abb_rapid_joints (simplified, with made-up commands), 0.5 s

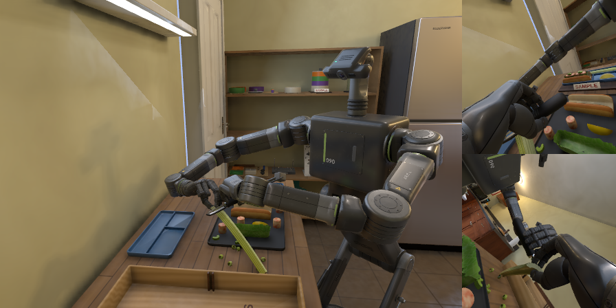R joints 67 50 -80 63 -4 86 56, 481 -195 996, 6 87 -50, -32 49 81, 8, tips 15 32 124, 23 55 124, 6 55 126, -10 43 56, -22 42 51. L joints 73 11 -73 74 128 -56 -50, 420 -159 1015, -32 -46 -82, 5 86 -51, 19, tips 15 -30 123, 21 -65 126, 4 -64 125, -11 -63 122, -24 -49 105. Torso joints 308. Base. Camera 967 535 1404, -58 -77 -26, -79 61 -2
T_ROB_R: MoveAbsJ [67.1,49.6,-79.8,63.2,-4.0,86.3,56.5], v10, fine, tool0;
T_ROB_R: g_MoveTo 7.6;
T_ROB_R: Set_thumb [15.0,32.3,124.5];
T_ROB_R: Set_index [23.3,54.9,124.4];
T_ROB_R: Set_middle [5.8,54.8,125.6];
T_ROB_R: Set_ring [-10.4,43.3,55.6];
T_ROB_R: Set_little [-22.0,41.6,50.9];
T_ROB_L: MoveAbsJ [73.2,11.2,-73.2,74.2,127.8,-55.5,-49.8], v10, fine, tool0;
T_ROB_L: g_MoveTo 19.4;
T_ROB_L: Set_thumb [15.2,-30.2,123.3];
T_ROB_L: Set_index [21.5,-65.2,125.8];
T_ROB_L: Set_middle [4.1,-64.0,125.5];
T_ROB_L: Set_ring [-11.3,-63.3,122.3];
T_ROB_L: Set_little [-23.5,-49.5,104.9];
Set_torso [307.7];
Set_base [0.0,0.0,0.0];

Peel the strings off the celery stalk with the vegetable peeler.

T_ROB_R: MoveAbsJ [67.2,49.6,-79.8,63.3,-4.1,86.2,56.5], v10, fine, tool0;
T_ROB_R: g_MoveTo 0.0;
T_ROB_R: Set_thumb [13.7,44.1,120.7];
T_ROB_R: Set_index [22.7,51.7,123.4];
T_ROB_R: Set_middle [6.3,50.3,124.0];
T_ROB_R: Set_ring [-10.7,43.6,55.4];
T_ROB_R: Set_little [-21.5,41.6,50.9];
T_ROB_L: MoveAbsJ [69.7,21.4,-74.2,84.4,127.8,-53.6,-50.1], v150, fine, tool0;
T_ROB_L: g_MoveTo 4.9;
T_ROB_L: Set_thumb [15.7,-57.1,112.4];
T_ROB_L: Set_index [20.3,-52.7,121.9];
T_ROB_L: Set_middle [4.0,-55.7,122.1];
T_ROB_L: Set_ring [-11.0,-57.8,120.4];
T_ROB_L: Set_little [-24.2,-50.6,106.0];
Set_base [0.1,0.0,0.0];
